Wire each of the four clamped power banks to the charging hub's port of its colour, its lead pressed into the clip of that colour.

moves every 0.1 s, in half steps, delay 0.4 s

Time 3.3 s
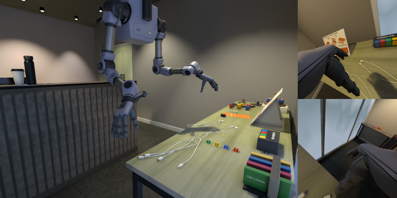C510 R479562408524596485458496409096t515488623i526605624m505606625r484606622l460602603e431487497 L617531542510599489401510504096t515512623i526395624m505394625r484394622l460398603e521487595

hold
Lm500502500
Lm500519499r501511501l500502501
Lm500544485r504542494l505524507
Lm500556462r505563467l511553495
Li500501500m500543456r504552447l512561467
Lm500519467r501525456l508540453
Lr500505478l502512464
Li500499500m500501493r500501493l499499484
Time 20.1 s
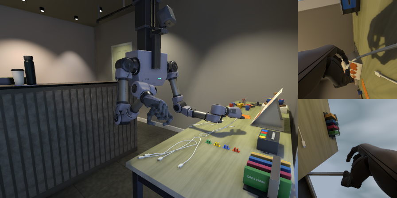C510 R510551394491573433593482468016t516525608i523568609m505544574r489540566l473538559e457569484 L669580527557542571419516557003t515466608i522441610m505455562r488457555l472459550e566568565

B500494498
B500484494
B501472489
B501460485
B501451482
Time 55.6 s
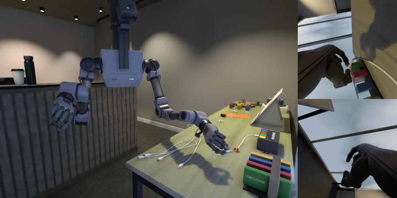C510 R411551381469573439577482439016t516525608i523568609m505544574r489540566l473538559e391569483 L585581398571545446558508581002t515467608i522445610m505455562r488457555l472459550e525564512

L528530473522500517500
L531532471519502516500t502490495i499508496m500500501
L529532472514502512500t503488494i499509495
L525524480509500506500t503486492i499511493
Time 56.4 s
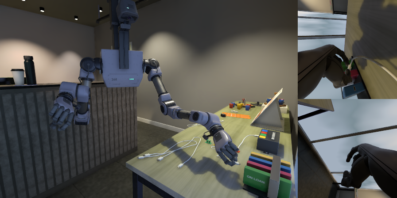C510 R411551381469573439577482439016t516525608i523568609m505544574r489540566l473538559e391569483 L592591391562564455558502582002t515467608i522445610m505455563r488457555l472459551e533556499

hold
hold
L502500499501500502500
L504498495501500504500
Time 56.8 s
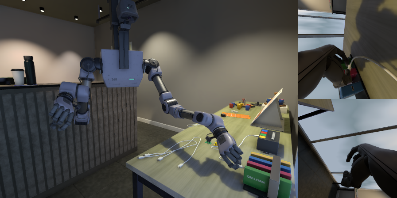C510 R411551381469573439577482439016t516525608i523568609m505544574r489540566l473538559e391569483 L595593389562565455558501582002t515467608i522445610m505455563r488457555l472459551e535552495

L504496495501500504500
L502498496501500504500
L502502499
L503500498
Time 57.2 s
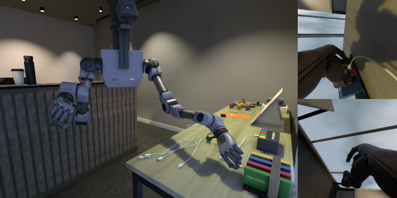C510 R411551381469573439577482439016t516525608i523568609m505544574r489540566l473538559e391569483 L595593389561565456558501582002t515467608i522445610m505455562r488457555l472459550e535552495

L505500497
hold
L503500498
L505500497m500500501l500500501
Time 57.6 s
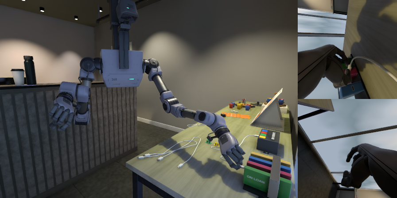C510 R411551381469573439577482439016t516525608i523568609m505544574r489540566l473538559e391569483 L596592388560567456558503582002t515467608i522445610m505455562r488457555l472459550e536550494

Lt502490495i499508496
Lt502488494i499510495
Lt502486493i499511493
Lt502485492i499513492
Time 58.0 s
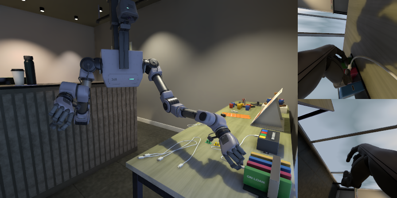C510 R411551382469573439577482439016t516525608i523568609m505544574r489540566l473538559e391569483 L596592388560567456558503582002t516467608i522445610m505455562r488457555l472459550e537549493

Lt503481490i499516489
L502498496t504480489i499518488
Lt504478488i499519487
hold
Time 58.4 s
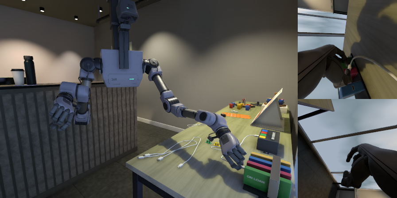C510 R411551382469573439577482439016t516525608i523568609m505544574r489540566l473538559e391569483 L596592387560567456558503582002t516467608i522445610m505455563r488457555l472459551e537549493

L503500498
L505500497
hold
L505498494
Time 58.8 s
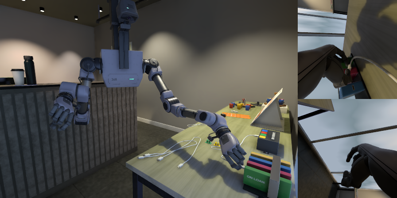C510 R411551382469573439577482439016t516525608i523568609m505544574r489540566l473538559e391569483 L596592387560567456557503582002t515467608i522445610m505455563r488457555l472459551e537549492

L509498491
L510498490
L512498489
L514496488
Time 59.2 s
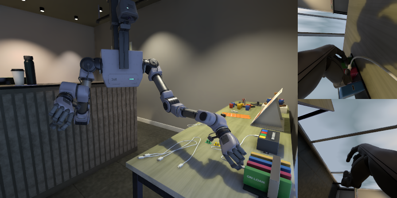C510 R411551382469573440577482439016t516525608i523568609m505544574r489540566l473538559e391569483 L596592387560567456558503582002t515466608i522445610m505455563r488457555l472459551e537549492

L514496488
hold
L510496490
hold
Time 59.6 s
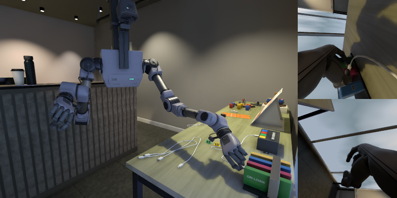C510 R411551382469573440577482439016t516525608i523568609m505544574r489540566l473538559e391569483 L597593387559567456558503582002t515467608i522445610m505455563r488457555l472459551e538548491

hold
hold
hold
hold
hold
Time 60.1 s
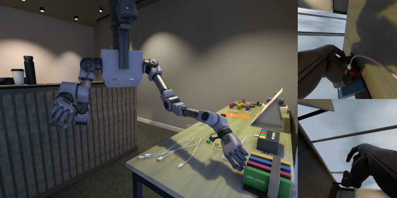C510 R411551382469573440577482439016t516525608i523568609m505544574r489540566l473538559e391569483 L598593386559567456558503582002t515467608i522445610m505455563r488457555l472459551e538547490

L510496490
hold
L512496489
L512496486
L514496485
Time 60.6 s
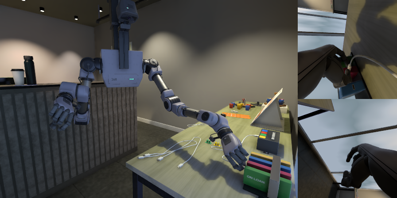C510 R411551382469573440577482439016t516525608i523568609m505544574r489540566l473538559e391569483 L598593386559567456558503582002t515467609i522445609m505455563r488457555l472459551e538547490

hold
L514496488t504478488i499519487
hold
hold
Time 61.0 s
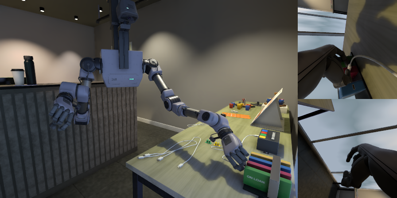C510 R411551382469573440577482439016t516525608i523568609m505544574r489540566l473538559e391569483 L598593386559567456558503582002t515467608i522445609m505455563r488457555l472459551e539546490

hold
L515496487
hold
L515494487
L505496494
hold
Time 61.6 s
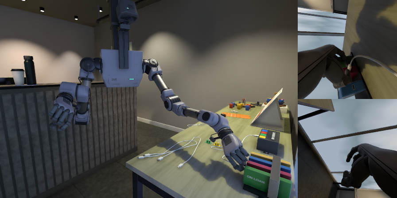C510 R411551382469573440577482439016t516525608i523568609m505544574r489540566l473538559e391569483 L598593386559567456558503582002t515468608i522445609m505455563r488457555l472459551e539546489

L505496494
hold
hold
hold
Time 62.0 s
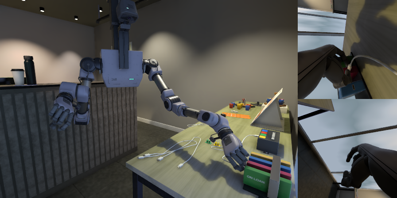C510 R411551382469573440577482439016t516525608i523568609m505544574r489540566l473538559e391569483 L598593386560567456557503582002t515468608i522446609m505455563r488457555l472459551e539546489

L502498496
hold
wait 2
L502498499
hold
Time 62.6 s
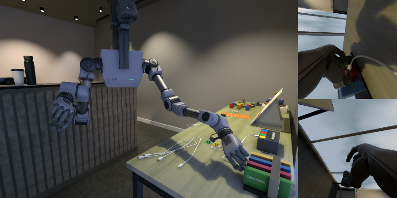C510 R411551382469573439577482439016t516525608i523568609m505544574r489540566l473538559e391569483 L598593386560567456557503582002t515468609i522446609m505455563r488457555l472459551e538546490

hold
hold
L502500499
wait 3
Lt504480489i499517488
L503498498t501490496i499508495
L505496497t500501500i500501500
L507496495i500499500
Lt500501500
